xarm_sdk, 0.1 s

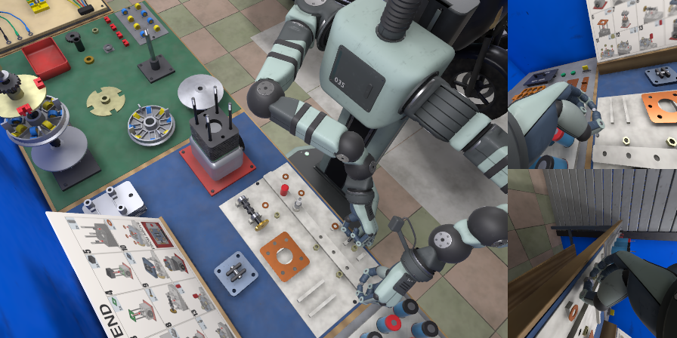R 350 266 5, 57 3 -82, -6 100 0, 4, tips 15 27 90, 15 52 91, 6 36 62, -8 34 55. L 455 348 108, 21 -45 -87, -91 -42 0, 0, tips 15 -29 90, 16 -46 92, 5 -36 57, -8 -35 51. Base. Camera 744 301 880, -34 -35 -88, -76 64 4
right.set_servo_cartesian([350.2, 265.7, 5.4, -179.8, 34.7, -176.5])
right.set_gripper_position(43)
right.move_thumb(14.5, 27.2, 90.0)
right.move_index(15.2, 51.7, 91.3)
right.move_middle(5.7, 36.1, 62.4)
right.move_ring(-8.4, 33.9, 55.0)
left.set_servo_cartesian([454.8, 348.1, 108.3, 179.8, -30.1, -64.8])
left.set_gripper_position(0)
left.move_thumb(14.8, -29.0, 90.4)
left.move_index(15.5, -45.9, 92.0)
left.move_middle(5.2, -36.4, 57.1)
left.move_ring(-8.3, -34.7, 50.9)
base.move(0.0, 0.0, 0.0)

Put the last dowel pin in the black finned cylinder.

right.set_servo_cartesian([349.2, 265.9, 5.6, -179.6, 35.2, -176.9])
right.set_gripper_position(13)
right.move_thumb(14.5, 30.2, 90.0)
right.move_index(15.2, 48.7, 91.3)
right.move_middle(5.7, 36.1, 61.7)
right.move_ring(-8.3, 33.9, 55.1)
left.set_servo_cartesian([454.6, 348.2, 108.4, 179.8, -30.0, -64.8])
left.move_thumb(15.6, -32.0, 89.3)
left.move_index(15.8, -43.3, 90.6)
left.move_middle(5.2, -36.5, 57.9)
left.move_ring(-8.3, -34.7, 50.8)
base.move(0.0, -0.1, 0.0)
